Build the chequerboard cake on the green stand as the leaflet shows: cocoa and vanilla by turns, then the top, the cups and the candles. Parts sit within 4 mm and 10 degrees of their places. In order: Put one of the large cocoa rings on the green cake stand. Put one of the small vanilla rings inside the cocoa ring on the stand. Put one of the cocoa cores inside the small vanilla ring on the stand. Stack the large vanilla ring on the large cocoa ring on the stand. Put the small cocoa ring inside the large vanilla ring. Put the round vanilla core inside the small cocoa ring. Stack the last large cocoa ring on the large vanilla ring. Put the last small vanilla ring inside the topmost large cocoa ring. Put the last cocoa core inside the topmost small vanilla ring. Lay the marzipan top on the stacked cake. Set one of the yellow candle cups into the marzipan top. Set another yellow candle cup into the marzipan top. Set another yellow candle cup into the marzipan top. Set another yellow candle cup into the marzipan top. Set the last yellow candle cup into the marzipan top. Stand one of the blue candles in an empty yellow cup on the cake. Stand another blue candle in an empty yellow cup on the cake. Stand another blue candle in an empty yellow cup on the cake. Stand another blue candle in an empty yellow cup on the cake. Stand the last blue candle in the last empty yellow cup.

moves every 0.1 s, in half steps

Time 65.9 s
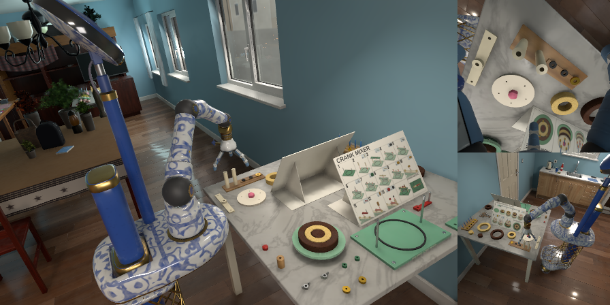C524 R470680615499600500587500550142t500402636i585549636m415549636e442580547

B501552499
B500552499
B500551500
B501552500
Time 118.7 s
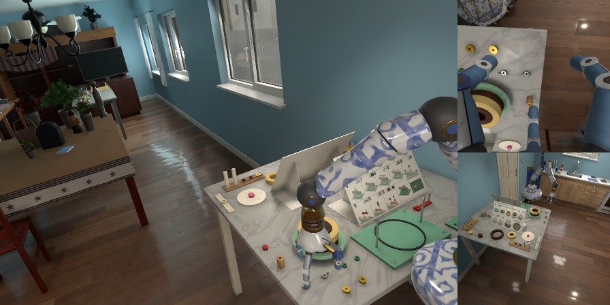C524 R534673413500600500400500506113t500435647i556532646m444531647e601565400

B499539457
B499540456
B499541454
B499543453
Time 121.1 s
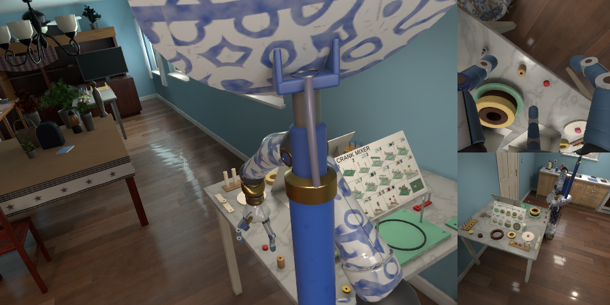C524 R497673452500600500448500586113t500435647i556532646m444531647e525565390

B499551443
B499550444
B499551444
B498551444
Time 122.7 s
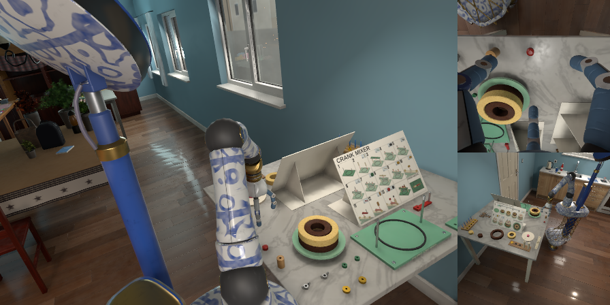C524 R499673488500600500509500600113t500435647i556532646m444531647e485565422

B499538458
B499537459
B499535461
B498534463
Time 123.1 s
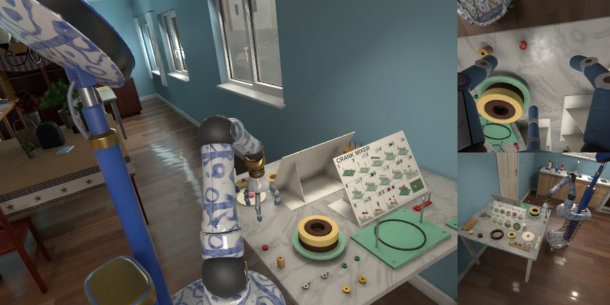C524 R502673495500600500522500598113t500435647i556532646m444531647e480565431

B498532465
B499531466
B499529468
B499527470
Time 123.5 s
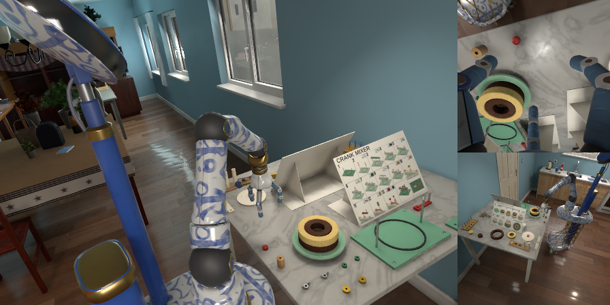C524 R506673500500600500532500595113t500435647i556532646m444531647e476565438

B499526472
B499524474
B499522475
B499520477
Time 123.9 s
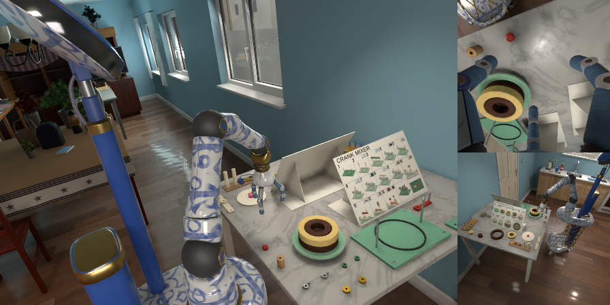C524 R508673504500600500539500592113t500435647i556532646m444531647e474565445

B499519479
B499517482
B499515484
B499513486
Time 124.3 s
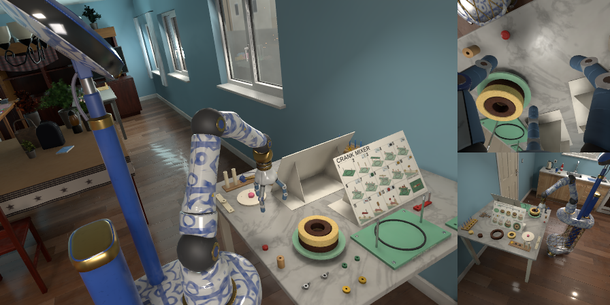C524 R510673506500600500544500590113t500435647i556532646m444531647e473565449

B499511488
B499509490
B500507492
B500505494
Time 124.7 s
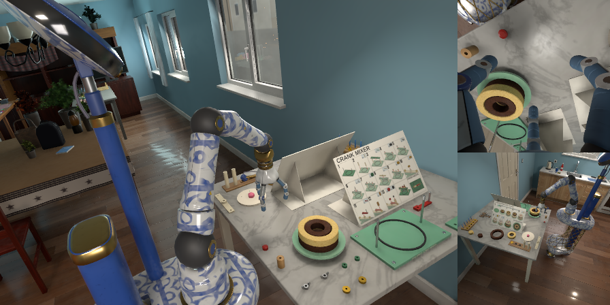C524 R512673507500600500547500588113t500435647i556532646m444531647e473565452

B500503496
hold
hold
hold
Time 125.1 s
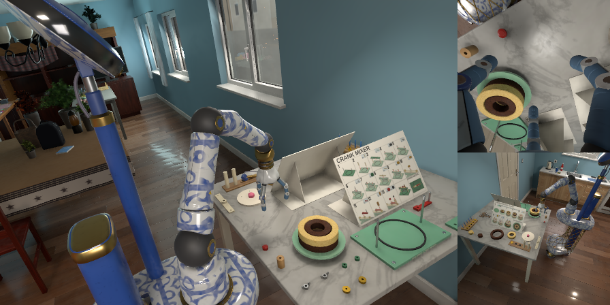C524 R512673508500600500548500588113t500435647i556532646m444531647e473565452

B500501500
B500504500
B500508500
B501511500
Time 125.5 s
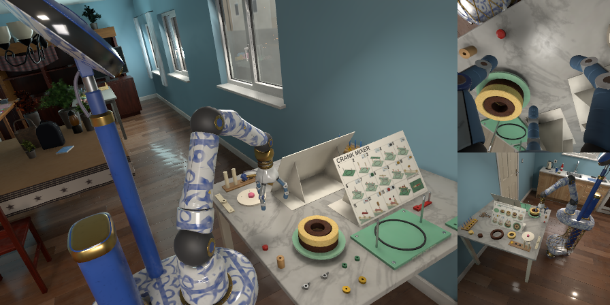C524 R511673509500600500548500588113t500435647i556532646m444531647e472565454

B501514500
B501516500
B501520500
B501523501
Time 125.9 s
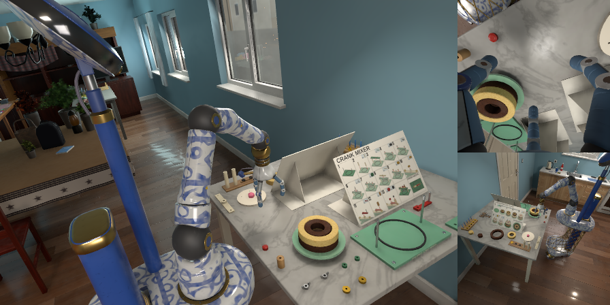C524 R509673516500600500548500588113t500435647i556532646m444531647e469565461

B501526501
B501529500
B501532500
B502534501
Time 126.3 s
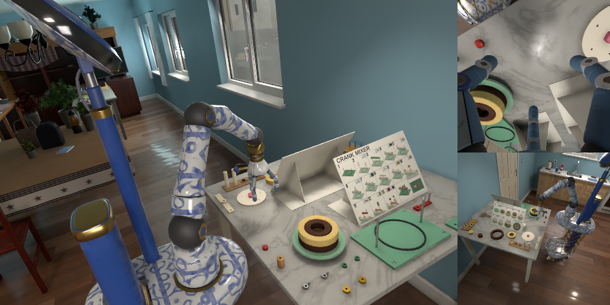C524 R504673527500600500548500588113t500435647i556532646m444531647e464565472

B502536500
B502539500
B502541501
B502543501
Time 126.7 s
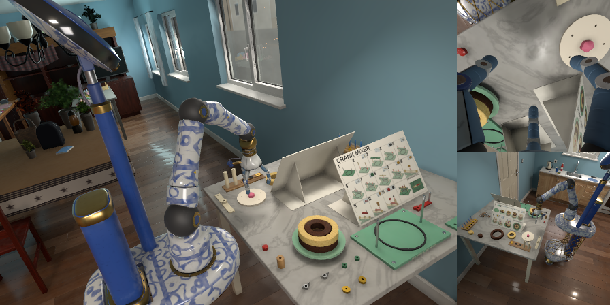C524 R497673543500600500548500588113t500435647i556532646m444531647e458565488

B502546500
B502546500
B502549501
B502550501
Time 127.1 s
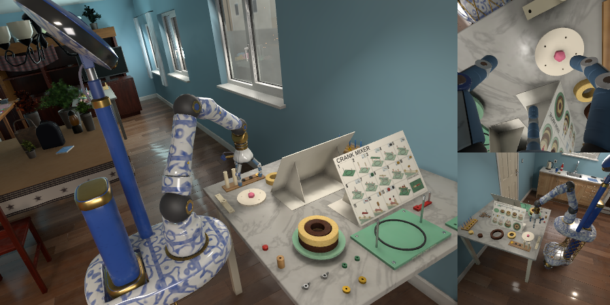C524 R489673562500600500547500588113t500435647i556532646m444531647e450565506

B503552501
B503552501
B502553500
B502553500
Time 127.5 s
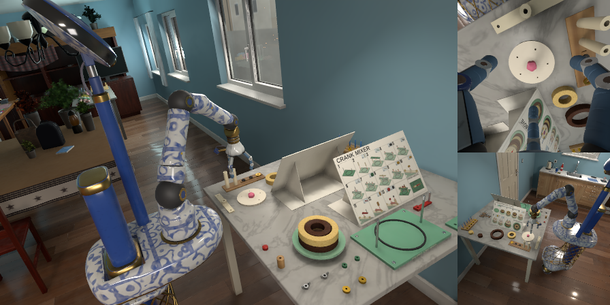C524 R480673583500600500547500588113t500435647i556532646m444531647e441565528

B503554501
B503554501
B502555500
B502555501
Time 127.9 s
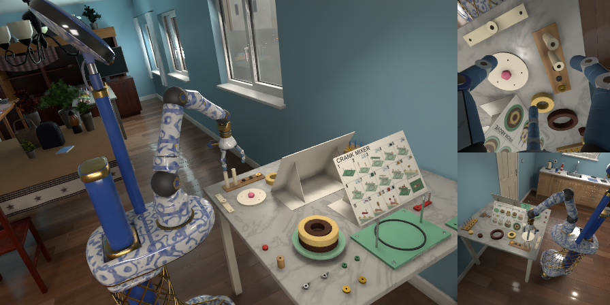C524 R470673605500600500547500588113t500435647i556532646m444531647e431565550

B503555501
B503554501
B502553500
B502552500
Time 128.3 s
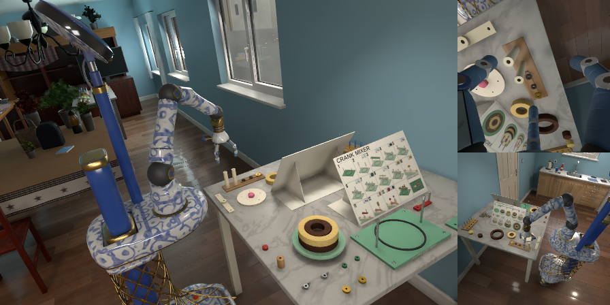C524 R461673627500600500547500588113t500435647i556532646m444531647e422565571

B502551501
B503551501
B503549501
B502547501
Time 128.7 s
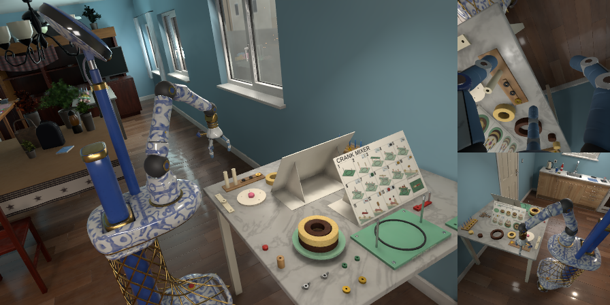C524 R452673648500600500547500588113t500435647i556532646m444531647e413565592

B502544500
B502543500
B502542501
B502540501
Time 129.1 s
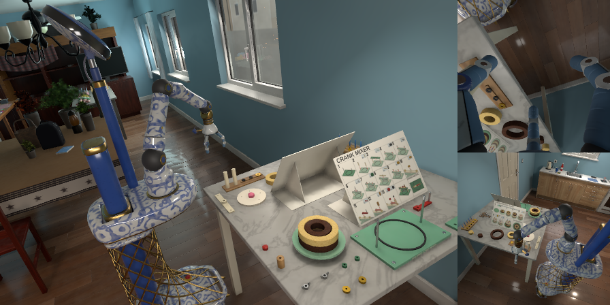C524 R444673665500600500547500589113t500435647i556532646m444531647e406565609

B502536500
B501534500
B501532500
B501529500
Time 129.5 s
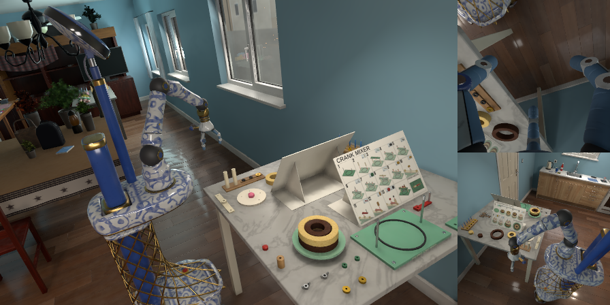C524 R438673679500600500547500589113t500435647i556532646m444531647e399565623

B501525501
B501523501
B501521500
B501517500
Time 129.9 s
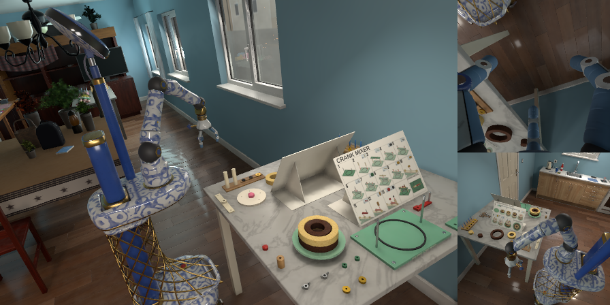C524 R434673689500600500546500589113t500435647i556532646m444531647e395565633

B501513500
B501511500
B500508500
B500504500
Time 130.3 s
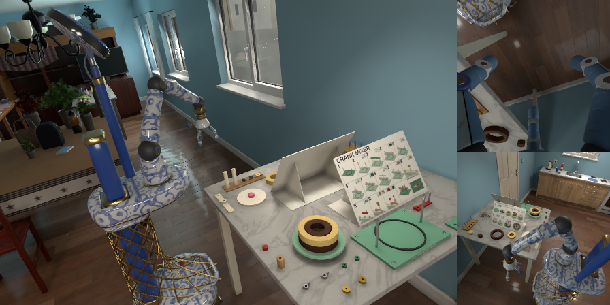C524 R432673693500600500546500589113t500435647i556532646m444531647e393565637

hold
hold
hold
hold
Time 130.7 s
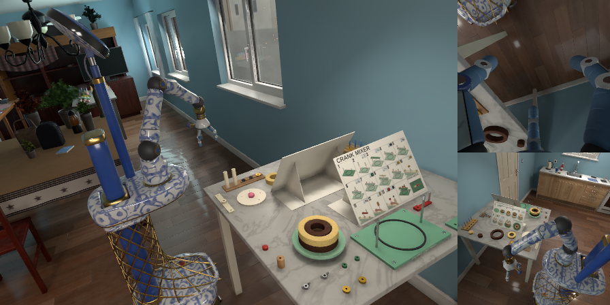C524 R432673694500600500546500589113t500435647i556532646m444531647e393565638

hold
hold
B501502497
B502506492
B504511486
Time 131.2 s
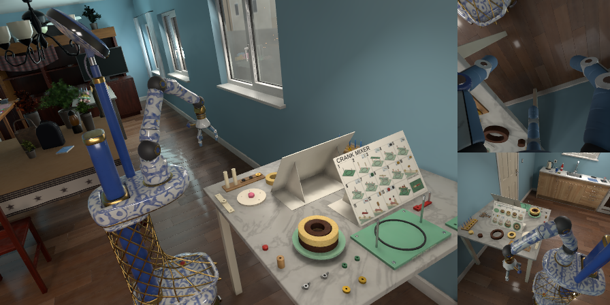C524 R433673694500600500547500588113t500435647i556532646m444531647e394565638

B506516479
B507520472
B509525465
B511529459
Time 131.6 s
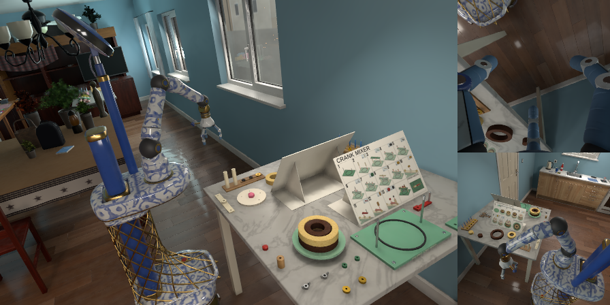C524 R440673697500600500554500584113t500435647i556532646m444531647e397565645

B513534453
B515538448
B517542442
B518545438
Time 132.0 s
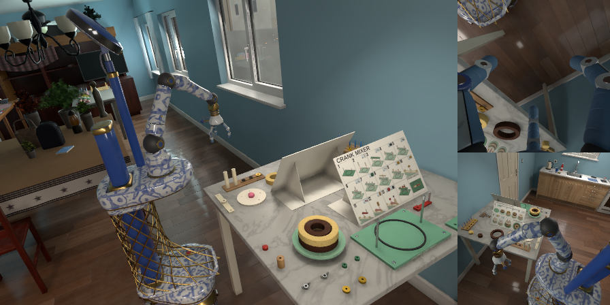C524 R455673701500600500567500574113t500435647i556532646m444531647e404565656

B520548433
B521550429
B522553426
B523556422
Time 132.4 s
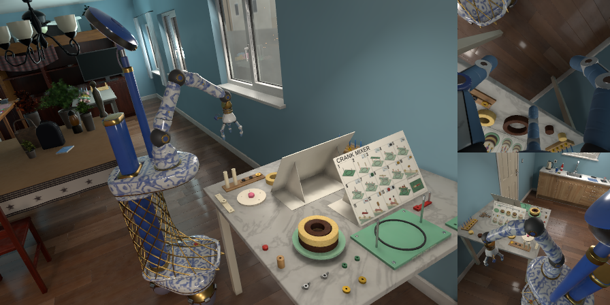C524 R477673701500600500581500558113t500435647i556532646m444531647e417565669

B524556421
B525558418
B525560416
B525560416
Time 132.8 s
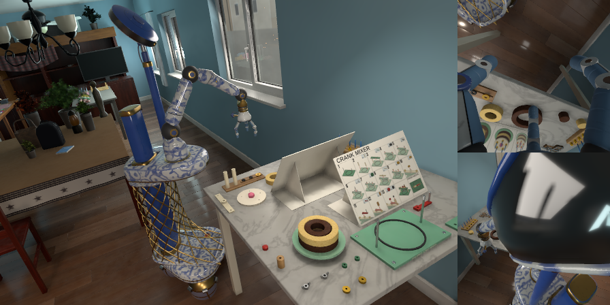C524 R501673697500600500593500537113t500435647i556532646m444531647e435565680

B525559417
B526560416
B525560417
B525559418
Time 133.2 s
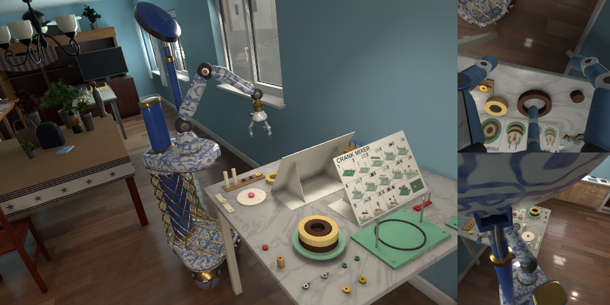C524 R524673687500600500599500512113t500435647i556532646m444531647e456565687

B524556420
B523555423
B522553426
B521551429
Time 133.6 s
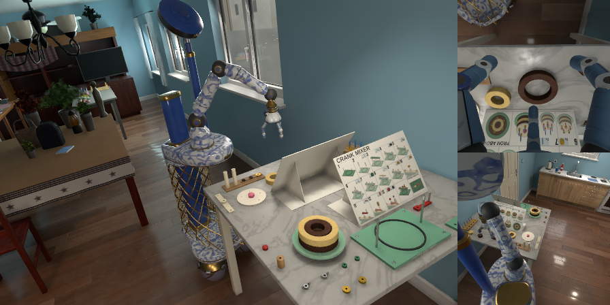C524 R542673672500600500599500488113t500435647i556532646m444531647e476565688

B520548433
B518545437
B516542442
B515538447
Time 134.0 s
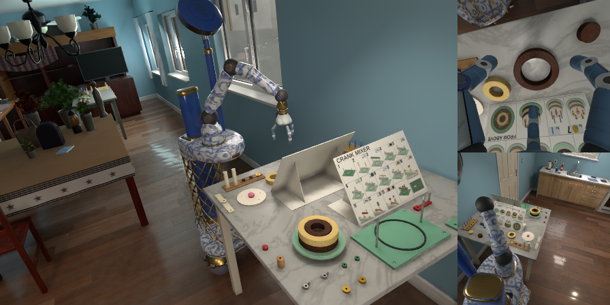C524 R555673657500600500595500469113t500435647i556532646m444531647e493565686

B514534453
B512530459
B509525465
B507520472
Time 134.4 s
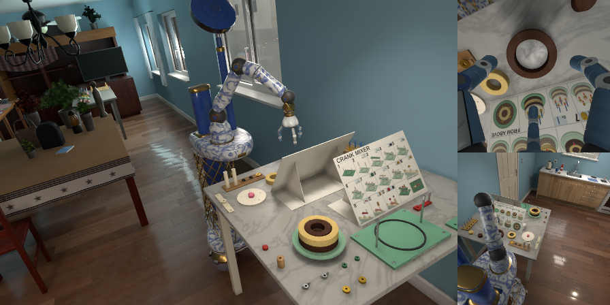C524 R561673646500600500590500457113t500435647i556532646m444531647e503565682

B506516478
B504511485
B502506492
hold
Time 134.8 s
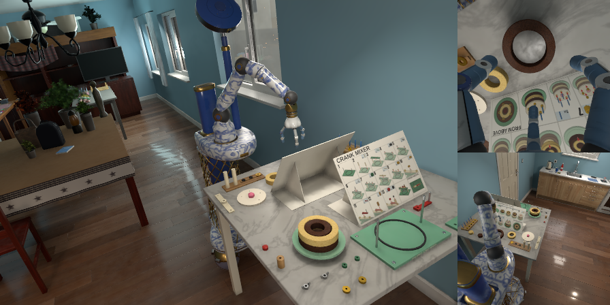C524 R563673642500600500588500453113t500435647i556532646m444531647e507565680

hold
hold
R515506515500498500500t500507499i495497500m504499499
R532514532500496500500t500513499i490494500m508496499
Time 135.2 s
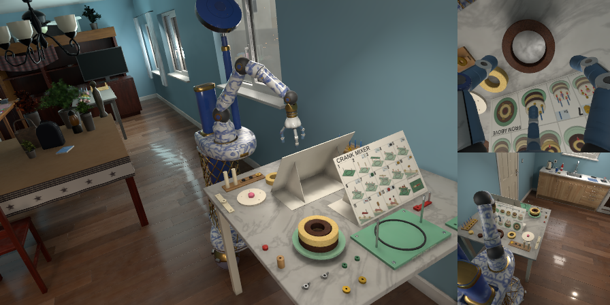C524 R564673643500600500589500453111t500437647i555531646m445531647e508566681

R551520549500492500500t500513500i489494501m510495500
R561524561500490500500i495497500m505497500
R568530566500490500500i495498500m505497500
R572530570500490498500t500492500i498499500m502499500
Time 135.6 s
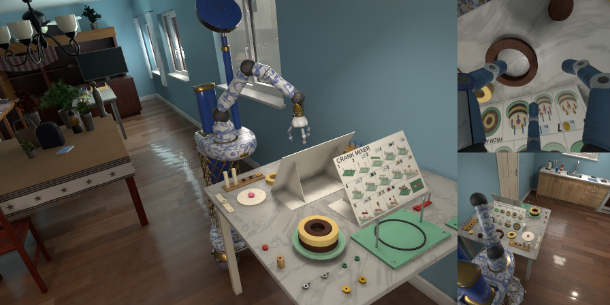C524 R576679655499600500591501459089t500449647i545526647m454527646e516571684

R572530572500488498500t500497500i492496500m508496500
R572530574500488498500t500499500i499499500m502499500
R574530572500490498500t500505500
R572530572502490498500t500505500i502501500
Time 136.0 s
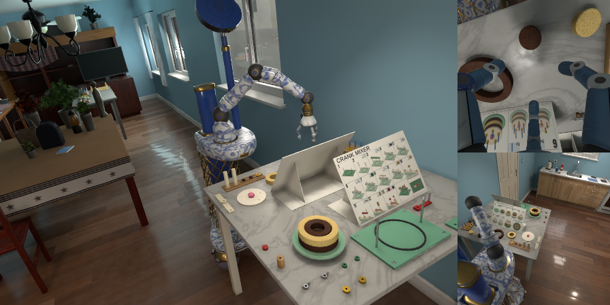C524 R592685671499600499594500467084t500447647i542524647m458525646e526579689

R572532572502488498500t500502500i497498500m504498500
R572532570500488498500t500501500i501500500m499500500
R568534566500490498500t500501500m499500500
R559538557500490498500i502501500m498501500
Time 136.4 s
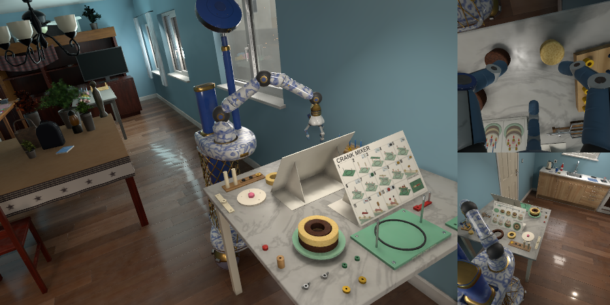C524 R607693687499600500597501475083t500450647i542524647m458524646e536592695

R538538538500492498500
R521534521500496498500
R508520508
hold
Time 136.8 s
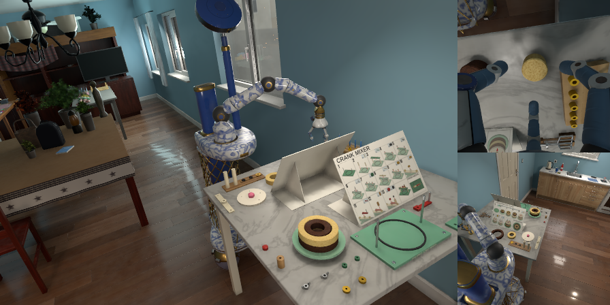C524 R613700693500600500598500479083t500450647i543524647m457525646e541600697

hold
hold
R500500500500498500500
hold
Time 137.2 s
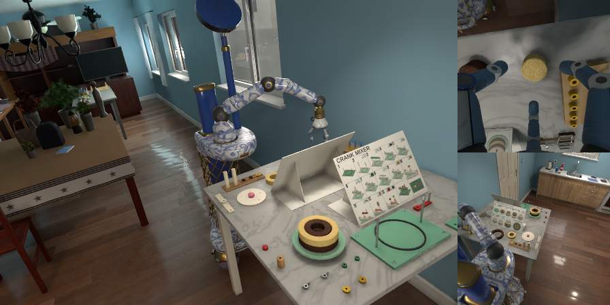C524 R613700693500600500598500479083t500450647i543524647m457525646e541600697

R500508500t500506500i495498500m505497500
R502522500t500511500i490495500m510494500
R502536502t500512500i489494500m510494500
R500544500t500512500i490494500m510494500
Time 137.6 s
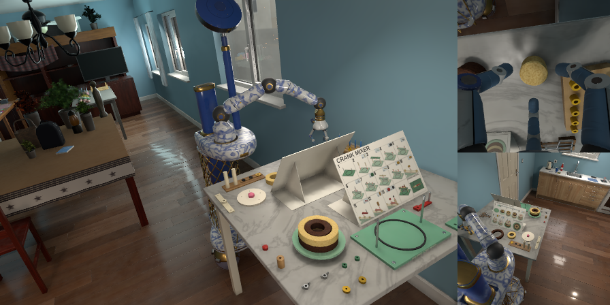C524 R613704693500600500598500480066t500460647i535521647m465520647e542603697

R500540500t500513500i489494500m510494500
R500524500t500512500i489494500m510494500
Rt500506500i494497500m509495500
R498502500t500502499i498499499m502499499
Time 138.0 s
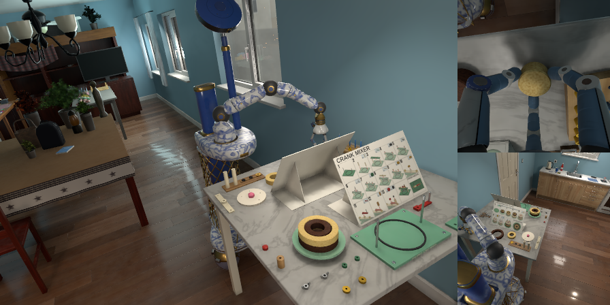C524 R613710693500600500598500480046t500471648i527516648m473516647e543606697

Rt500505497i494496497m506497497
Rt500509497i489493496m510494496
Rt500510497i488493496m511493496
R500490500t500509497i489493496
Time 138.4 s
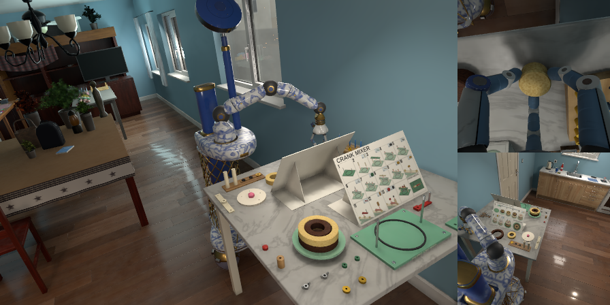C524 R613710693500600500598500480043t500472646i526516646m473515646e543606697

R498472500500502500500
R490448495500504500500m511494496e484462505
R477428487500504500500e474442503
R461420478500504500500e462426496
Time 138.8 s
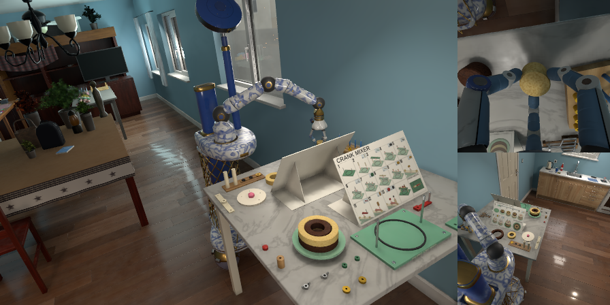C524 R611700692500600500597500478042t500473646i525515646m474515646e540598698

R442422467500506500500e449416489
R426432458500508502500e443418485
R415442454500506502500e439422485
R411454451500506502500e437432483
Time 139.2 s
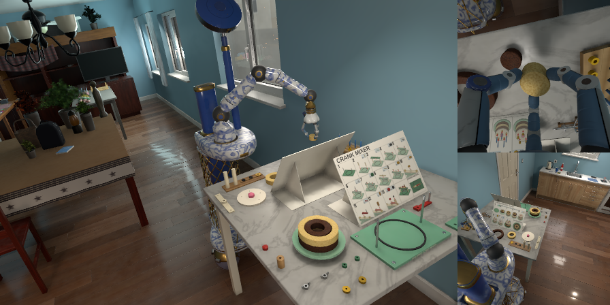C524 R596685683501600500596499473041t500473646i525514646m475515646e527580695

R407464449500506502500e437440483
R405470449500506502500
R405472447500506502500
R403476445500508504500
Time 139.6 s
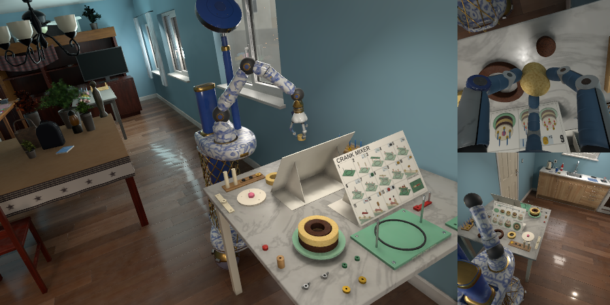C524 R576678672501600500595499469041t500473646i525514646m475515646e513567691

R403478447500508504500
R403478449500506502500
R401478449500506502500
R401480449500506502500
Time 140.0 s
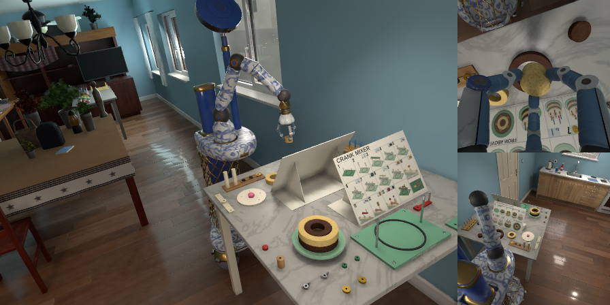C524 R555673660501600500593499463041t500473646i525514646m475515646e498559688

R403480451500506502500
R399480451500506502500
R399480453500506502500i490496497m509493497
R399482455498508502500
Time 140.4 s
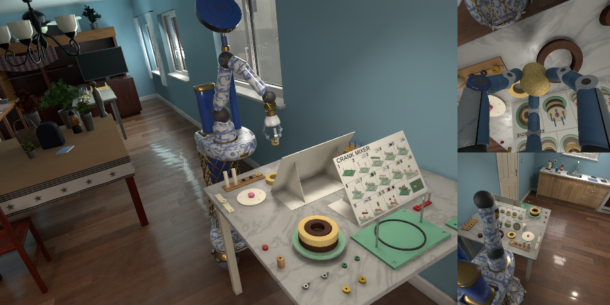C524 R534669650501600501591499459041t500473646i525514646m475515646e484554688

R397484455498508502500
R398484457500506502500
R396484460500506504500
R394486462500506504500
